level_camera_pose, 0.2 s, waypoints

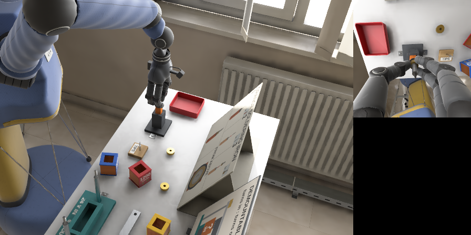R -9 1044 1196, 0 100 -1, -45 -1 -89, 6, tips 0 -14 176, 15 15 177, -15 15 177. Camera 1182, 3 69 73, 100 -5 0
R498761549500600499455499411006t500500500i500500500m500500500

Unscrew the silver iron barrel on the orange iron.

R497761549499600500495499400000t500521489i500483493m500483493
